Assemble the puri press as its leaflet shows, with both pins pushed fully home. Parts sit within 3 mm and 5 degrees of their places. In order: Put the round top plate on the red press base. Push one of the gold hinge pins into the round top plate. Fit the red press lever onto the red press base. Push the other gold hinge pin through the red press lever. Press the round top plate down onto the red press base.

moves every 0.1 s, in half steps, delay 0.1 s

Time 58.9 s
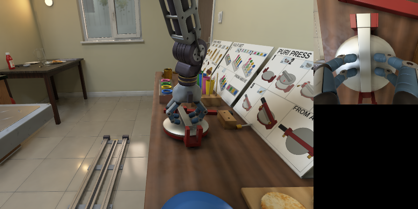C522 R523577396500599515600499507035t518474630i518525631m482528631r482472630e487436347

R513468498500496500500i500496500m500495500r500505500
R550468498497474499500m500494500r500505500
R587484495493450499500t500500501i500499500m500499500
R611498494489430496500t500502499i500493497m500493497r500510496
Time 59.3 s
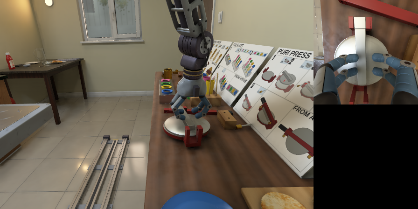C522 R529572395499599513598499518027t518478630i518521630m482522631r482474632e488434345

R611502494488418493500t500508495i500484492m500485492r500517491
R607506496487412491500t500514492i500478487m500478487r500523487
R603506496488412490500t500499502i500505503m500503503r500497503
R604506493489412487500i500513507r500490507
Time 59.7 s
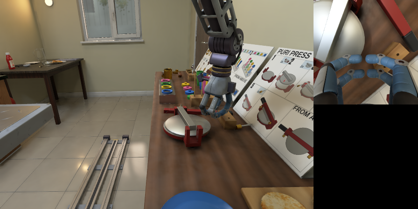C522 R551572394498600503572499570001t518488625i518504622m482507622r482493622e497447343

R606504492493414486500
R606504492496422487500m500507502
R599506493496436488500t500499500
R572516496497458490500m500501500r500499500
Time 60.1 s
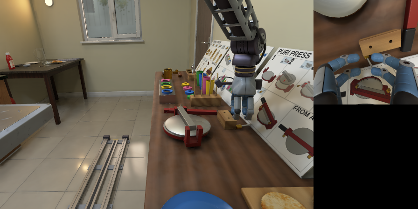C522 R573573392506600500522499598025t518480631i518520631m482520631r482480631e504461341

R540524500499478494500
R514518502
hold
hold
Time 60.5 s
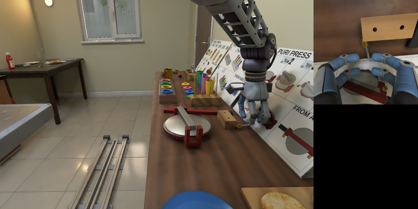C522 R581576392509600500507499600025t518479631i518520631m482521631r482480631e507473340

R500500500
hold
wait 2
R490510503500498500500
R479520503
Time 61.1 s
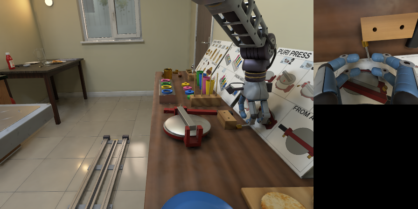C522 R581576392509600500507499600025t518479631i518520631m482520631r482480631e507473340

R475528503499498498500
R481530503499498498500
R487530502
R494526501
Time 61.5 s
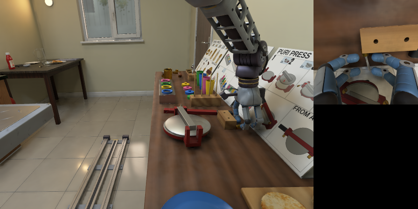C522 R577582393510599500506499600025t518479631i518520631m482520631r482480631e506472341

R498516501
hold
R500500500
Rt500502500i500498500m500498500r500502500
Rt500506500i500495500m500495500r500505500
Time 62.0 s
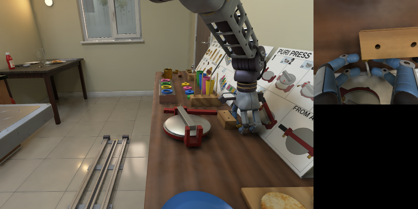C522 R576585393510599500506500600025t518479631i518520631m482520631r482480631e506475342

Rm500495500r500505500
Ri500495500m500495500r500505500
Rt500503500i500495500m500495500r500505500
Ri500495500m500495500r500505500
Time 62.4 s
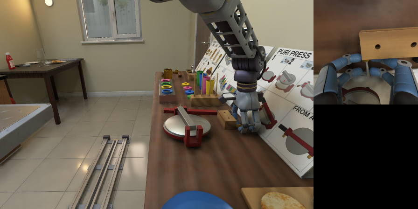C522 R576585393510599500506500600015t518485631i518515631m482515631r482485631e506475342

Rt500498500i500500499m500495500r500505500
Ri500501500m500495500r500505500
Rm500494500r500505500
Rm500494500r500505500
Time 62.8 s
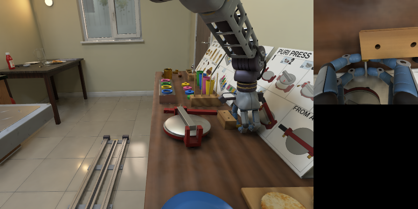C522 R576585393510599500506500600015t518484631i518515631m482510631r482490631e506475342

Rt500503499i500497499m500497498r500503498
Rt500505498i500494497m500495496r500505496
Rt500507497i500491495m500492493r500508494
hold
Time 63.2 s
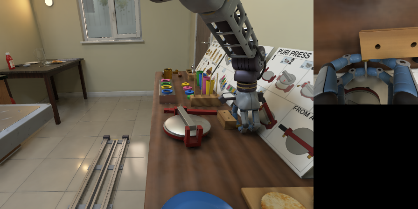C522 R576585393510599500506500600012t518485630i518513630m482509631r482491631e506475342

R500498500m500493496
R500490500i500493497
R500482500
R500478500
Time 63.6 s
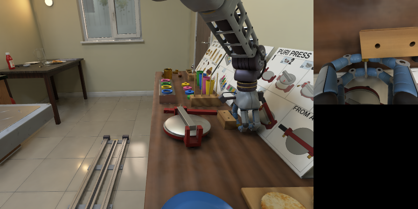C522 R576584393510599500506499600011t518486630i518513630m482508630r482492630e506474342

R500480500
R500488500
R500494500
hold
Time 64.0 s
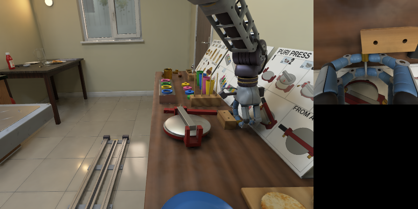C522 R576580393510599500506499600011t518486630i518513630m482508630r482492630e506471341

hold
R498476496
R496456488500496500500
R489468461500478500500
R480504432498460501500
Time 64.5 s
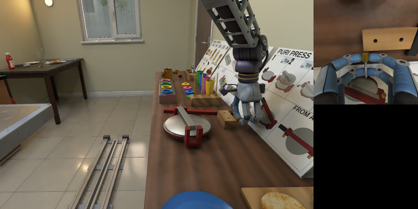C522 R576576392510599500505499600011t518486630i518513630m482508630r482492630e505465341

R475528418500454500500
R476538425500458500500
R484542450500474500500t500505497i500492496m500494497r500506497
R494538479500488500500t500504498i500494497m500495498r500505498
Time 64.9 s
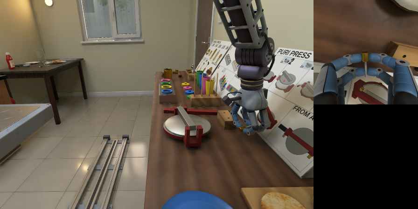C522 R571580377510599503476500597011t518486630i518513630m482508630r482492630e507454335

R498524496t500501499i500498499m500498499r500502499
Rt500499500i500501500m500500499r500500499
Rm500501500r500499500
Rt500499500i500501500
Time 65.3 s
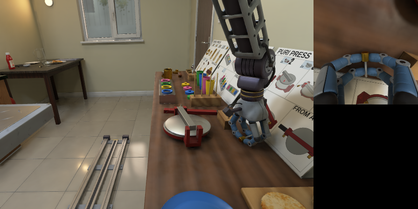C522 R571585375510599504471499596013t518485630i518514630m482509630r482491630e508456334

Rt500499500i500501500m500501500r500499500
Rt500497500i500503500m500503500r500497500
Rt500493500i500507500m500509500r500490500
Ri500507500m500511500r500489500
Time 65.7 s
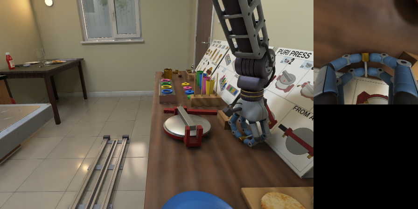C522 R571585375510599504471500596016t518484630i518515630m482511630r482489630e508456334

Rt500497500i500505500
Ri500502500
hold
hold
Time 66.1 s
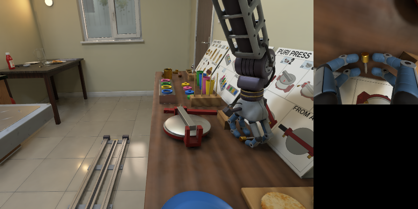C522 R571585375510599504471500596028t518478630i518522630m482521631r482479630e508456334

hold
R497482499499500503500t500501500i500499500m500499500r500501500
R491462495497496508500
R474446488490482525500
R460448482483470542500
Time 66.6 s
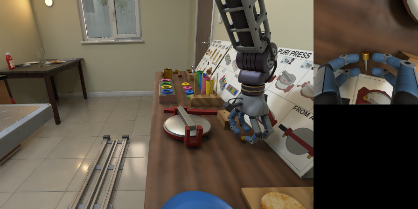C522 R569580374506600502468500595026t518479630i518521630m482521630r482479630e508454333

R460468482484472539500
R470490488488482526500
R484502495493492512500
R495502498
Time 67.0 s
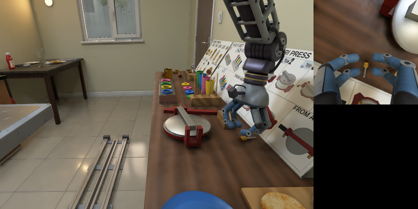C522 R561574371484598492453500588026t518479630i518521630m482521630r482479630e509455333

hold
hold
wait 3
R501512502497510508500
R501522506495522513500
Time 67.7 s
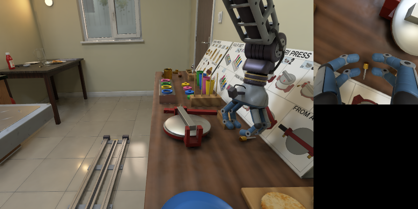C522 R561574370483598491453500588026t518479630i518521630m482521630r482479630e509456333

R501532506495526516500
R500532504495522513500
R502534504497514508500
R501528502
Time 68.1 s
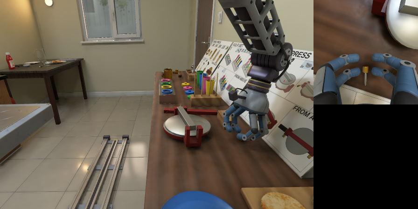C522 R561580371472596491467499594026t518479630i518521630m482521630r482479630e511469333

R499516503
R500508500500500500500
hold
Rt500503500i500497500m500497500r500503500
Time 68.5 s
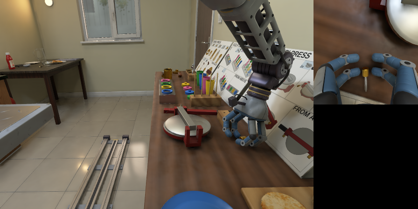C522 R561584372471595491469500595026t518479630i518521630m482521630r482479630e512474333

Rt500504500i500495500m500495500r500505500
Rt500504500
Rt500503500i500495500m500495500r500505500
Rt500503500i500495500m500495500r500505500
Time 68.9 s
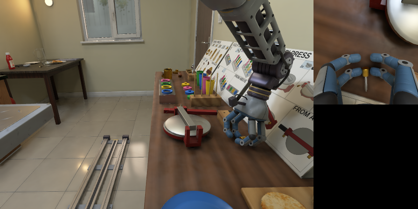C522 R561584372471595491469500595018t518483630i518517630m482516630r482484630e512474333

Ri500495500m500495500
Rt500503500i500495500m500501500r500499500
Rt500503500i500495500m500501500r500499500
Rt500504500i500495500
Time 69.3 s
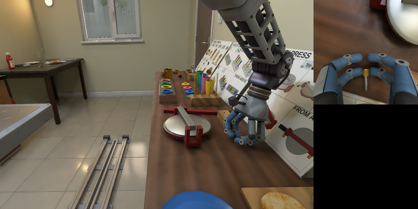C522 R561584372471595491469500595009t518486630i518511630m482515631r482485631e512474333

Rt500504500i500495500
Rt500504500i500495500
Rt500504500
Rt500503500
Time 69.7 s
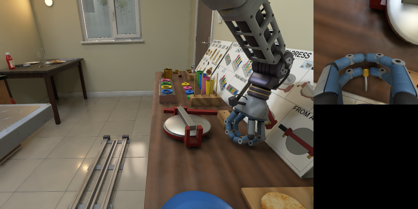C522 R561584372471595491469500595000t518491630i518506631m482515631r482485631e512474333

Rt500504500
Rt500499500m500499500r500501500
Rt500501498i500496497m500496498r500504498
R498496501i500496497
R498486501i500496498
R500478500m500497499r500503499
